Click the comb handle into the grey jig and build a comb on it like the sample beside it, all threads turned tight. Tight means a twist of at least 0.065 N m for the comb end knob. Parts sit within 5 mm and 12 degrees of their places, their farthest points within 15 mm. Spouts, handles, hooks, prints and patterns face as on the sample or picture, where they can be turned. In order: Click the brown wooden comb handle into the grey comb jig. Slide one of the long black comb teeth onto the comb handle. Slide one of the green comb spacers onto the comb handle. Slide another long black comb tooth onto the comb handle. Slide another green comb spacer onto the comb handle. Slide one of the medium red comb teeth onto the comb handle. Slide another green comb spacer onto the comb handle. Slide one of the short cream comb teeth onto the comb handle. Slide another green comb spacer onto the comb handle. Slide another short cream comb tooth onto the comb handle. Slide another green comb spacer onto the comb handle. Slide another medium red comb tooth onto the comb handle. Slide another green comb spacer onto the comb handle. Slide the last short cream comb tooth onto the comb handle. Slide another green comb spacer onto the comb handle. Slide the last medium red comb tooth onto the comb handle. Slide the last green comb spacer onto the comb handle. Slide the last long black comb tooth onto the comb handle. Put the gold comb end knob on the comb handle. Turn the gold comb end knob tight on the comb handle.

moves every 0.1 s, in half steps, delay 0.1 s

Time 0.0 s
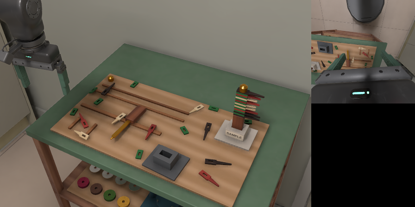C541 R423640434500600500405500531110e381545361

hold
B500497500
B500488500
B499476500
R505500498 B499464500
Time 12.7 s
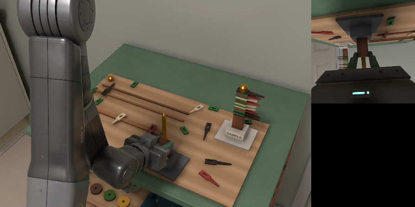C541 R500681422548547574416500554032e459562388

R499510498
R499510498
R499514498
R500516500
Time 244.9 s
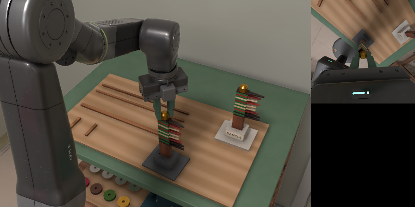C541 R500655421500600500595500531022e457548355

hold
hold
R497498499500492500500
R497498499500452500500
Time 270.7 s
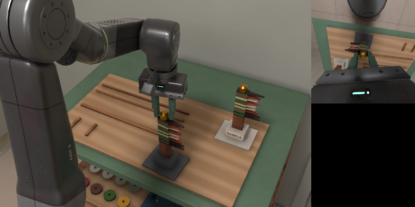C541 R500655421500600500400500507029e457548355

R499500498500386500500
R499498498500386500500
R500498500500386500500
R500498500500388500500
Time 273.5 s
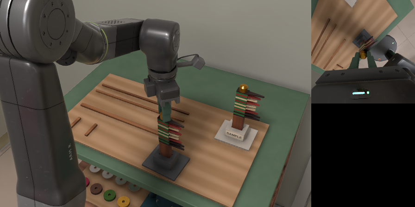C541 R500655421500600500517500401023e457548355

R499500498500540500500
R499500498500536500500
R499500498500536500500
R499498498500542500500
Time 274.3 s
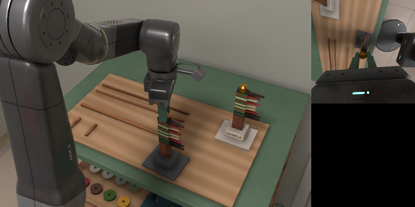C541 R500655421500600500485500401022e457548355

R499500498500500500506
hold
R499500498500500500490
hold
R499500498500502500500
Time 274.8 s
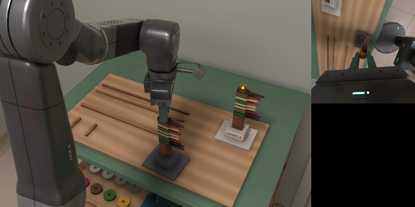C541 R500655421500600500485500401022e457548355

R499500498500508500500
R499500498500514500500
R499500498500518500500
R499500498500520500500
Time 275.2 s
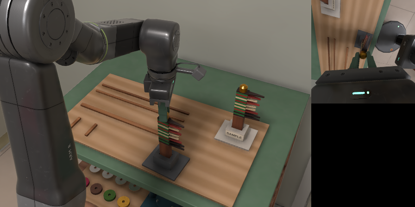C541 R500655421500600500478500403022e457548355

R499500498500520500500
R499500498500516500500
R499500498500508500500
hold
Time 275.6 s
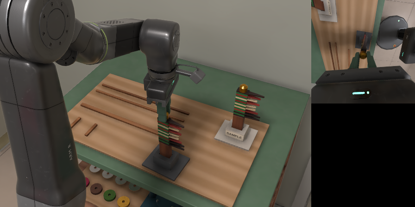C541 R500655421500600500466500406022e457548355

hold
R499500498500512500500
R499500498500524500500
R499500498500528500500
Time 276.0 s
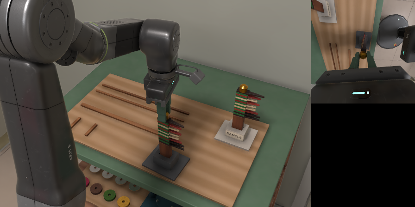C541 R500655421500600500460500408022e457548355

R499500498500528500500
R499500498500518500500
hold
hold
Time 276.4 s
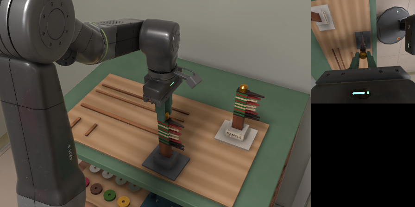C541 R500655421500600500447500415022e457548355

R499500498500504500500
R499500498500508500500
R499500498500510500500
R499500498500510500500
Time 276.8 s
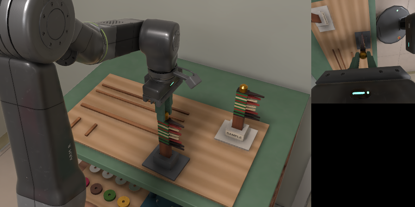C541 R500655421500600500444500417022e457548355

R499500498500508500500
hold
hold
R499500498500500500512
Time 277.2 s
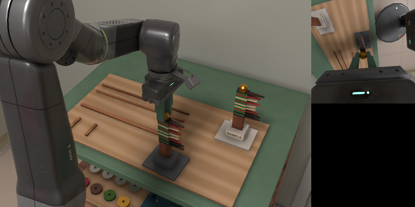C541 R500655421500600500441500419022e457548355

hold
hold
R500498500
hold
hold
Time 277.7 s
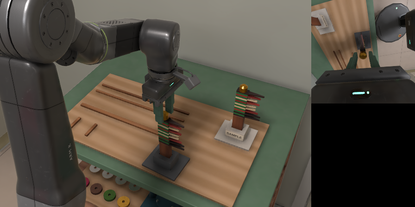C541 R500655421500600500441500419034e457548355

hold
R499500498500500500466
hold
hold
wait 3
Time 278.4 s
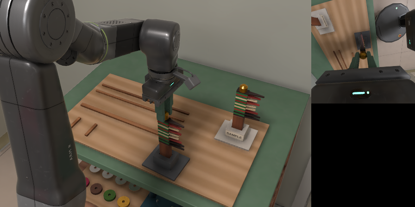C541 R500655421500600500441500419022e457548355

R499498498500502500500
R499498498500504500500
R499498498500506500500
R499498498500508500500
R499498498500508500500
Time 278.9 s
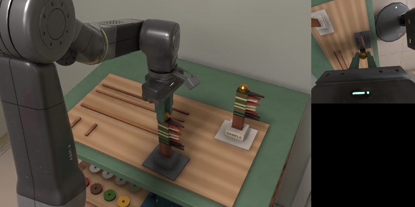C541 R500655421500600500438500421022e457548355

R499498498500508500500
hold
hold
R499498498500548500506
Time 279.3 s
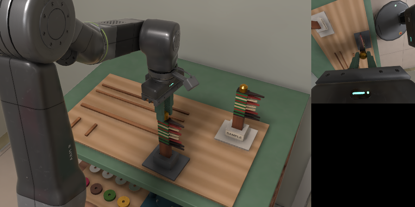C541 R500655421500600500436500423022e457548355

R499498498500594500500
R500500500500608500500
R498500501500608500500
R500500500500608500500
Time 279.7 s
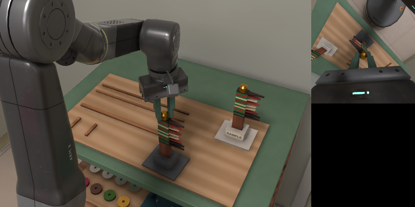C541 R500655421500600500401500488023e457548355

R499500498500608500500
R499500498500608500500
R499500498500608500500
R499500498500608500500
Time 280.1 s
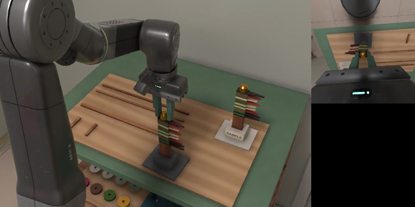C541 R500655421500600500423500564023e457548355

R500498500500608500500
R500498500500608500500
R499500498500608500500
R499500498500608500500
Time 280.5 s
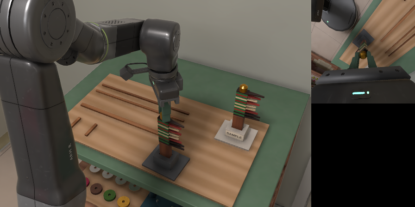C541 R500655421500600500495500600023e457548355

R499500498500608500500
R499500498500608500500
R499500498500608500500
R499500498500608500500
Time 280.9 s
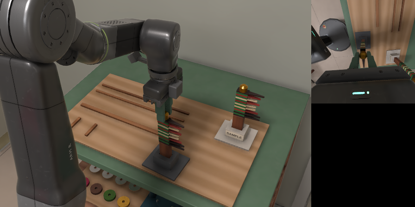C541 R500656421500600500569500572023e457548355

R499498498500600500500
R499498498500562500500
R500498500500522500500
hold
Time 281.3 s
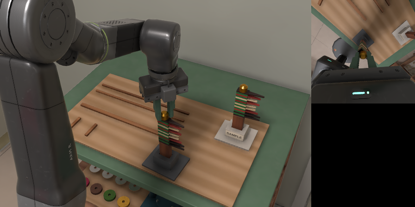C541 R500656421499600500595500532022e457548355

hold
R499500498500500500490
hold
R499500498500508500500
R499500498500514500500
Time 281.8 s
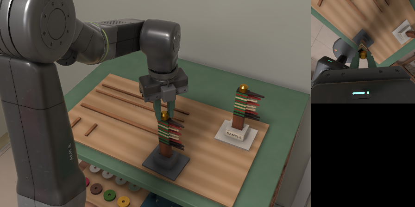C541 R500656421499600500595501530022e457548355

R500500500500518500500
R500498500500520500500
R499498498500520500500
R499498498500520500500
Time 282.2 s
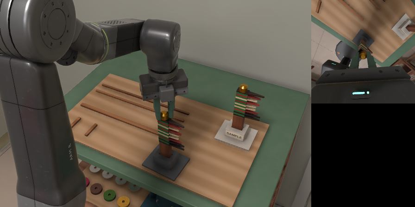C541 R500656421499600500599501517022e457548355

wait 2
R500500500500502500500
hold
R499500498500502500510
R499500498500502500507
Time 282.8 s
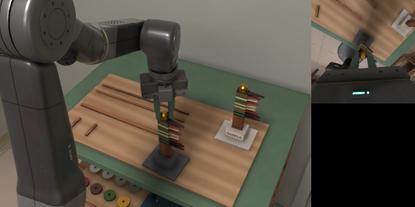C541 R500656421499600500599501512022e457548355

hold
hold
R500498500500492500500
R500498500502452499500
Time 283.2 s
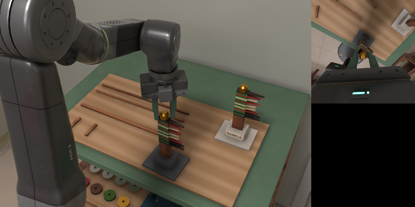C541 R500656421499600500599501514029e457548356

R499498498502410499500
R499498498500390500500
R497498499500386500500
R497500499500386500500
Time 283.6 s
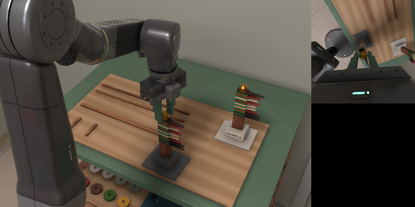C541 R500655421500600500562500579029e457548355

R499500498500388500500
R499500498500388500500
R499498498500386500500
R499498498500386500500
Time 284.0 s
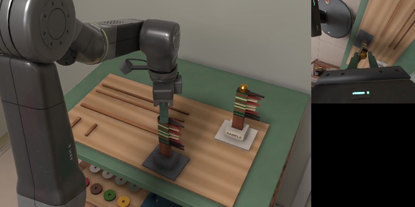C541 R500655421500600500480500598029e457548355

R500498500500386500500
R500500500500386500500
R499500498500388500500
R499500498500388500500
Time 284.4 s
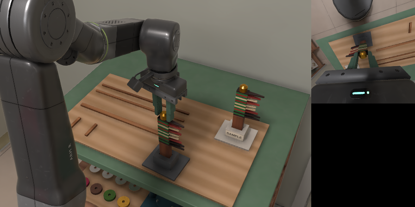C541 R500655421500600500412500548029e457548355

R499498498500386500500
R499498498500386500500
R499498498500386500500
R499500498500386500500
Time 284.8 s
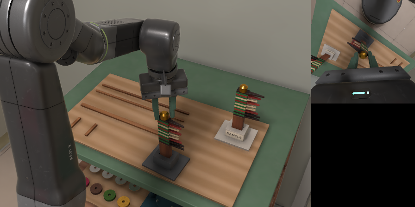C541 R500655421500600500407500464029e457548355

R500500500500386500500
R500500500500388500500
R499498498500388500500
R499498498500386500500
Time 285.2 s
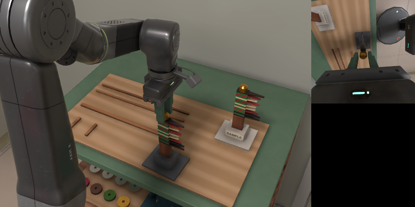C541 R500655421500600500467500406029e457548355

R499500498500386500500
R499500498500386500500
R499498498501386502500
R500498500501388502500
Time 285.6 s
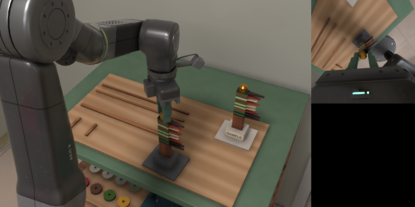C541 R500655421500600500551500414029e457548355

R500500500502396499496
R499500498502434499500
hold
R499498498500498500496
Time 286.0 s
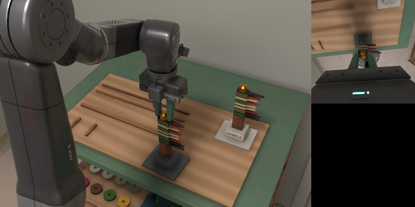C541 R500655421500600500586500449025e457548355

hold
R500500500500500500496
hold
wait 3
R499500498500546500500
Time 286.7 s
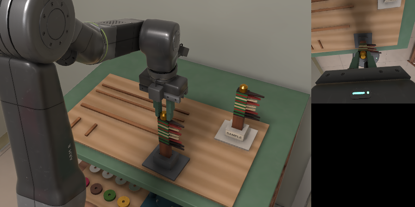C541 R500655421500600500586500449022e457548355

R499500498500592500500
R499500498500608500500
R499498498500610500500
R499498498500610500500
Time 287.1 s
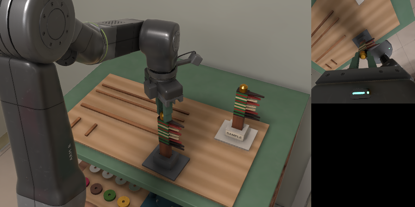C541 R500655421500600500528500404023e457548355

R499500498500606500500
R499500498500580500500
R499500498500552500500
R499500498500538500500
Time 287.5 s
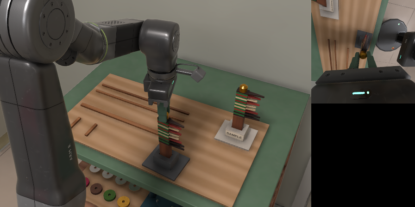C541 R500655421500600500467500405023e457548355

R499500498500536500500
R499500498500536500500
R499500498500542500500
R499498498500568500500
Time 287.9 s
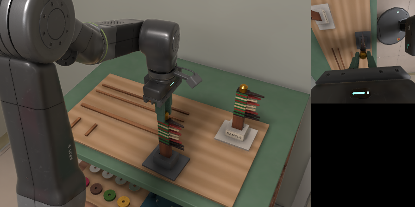C541 R500656421500600500442500419023e457548355

R499498498500594500500
R499500498500606500500
R499500498500610500500
R500500500500610500500
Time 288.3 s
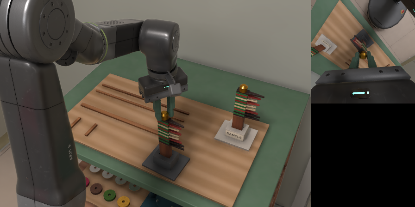C541 R500656421500600500402500482023e457548355

R500500500500610500500
R499500498500610500500
R499500498500610500500
R499498498500610500500
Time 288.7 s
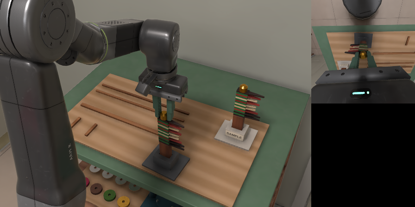C541 R500656421500600500421500561023e457548356

R500498500500606500500
R500498500500580500500
R499500498500552500500
R499500498500538500500
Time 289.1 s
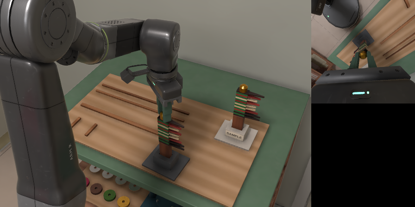C541 R500656421500600500470500595023e457548356

R499500498500536500500
R499500498500536500500
R499500498500536500500
R499500498500538500500
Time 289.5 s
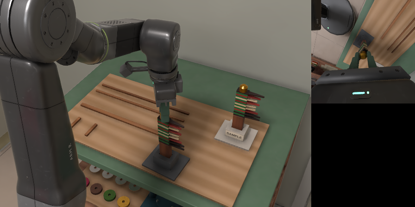C541 R500656421499600500497500600023e457548356

R499498498500538500500
R499498498500536500500
R499498498499536498500
R500500500499536498500
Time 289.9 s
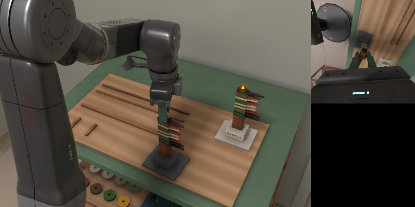C541 R500656421500600500525500597022e457548356

R499500498500540500500
R499500498502566499500
R499500498502596499500
R499500498500608500500
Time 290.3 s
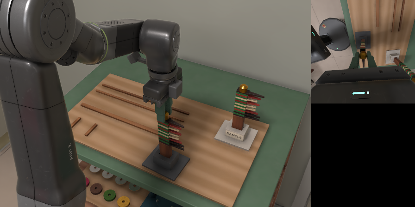C541 R500656421500600500569500573023e457548355

R499500498500602500500
R499498498500564500500
hold
hold
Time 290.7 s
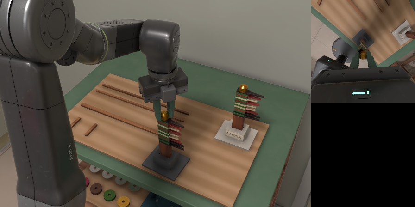C541 R500656421500600500595500532022e457548355

hold
R500498500500500500490
R500498500500502500500
R499498498500508500500
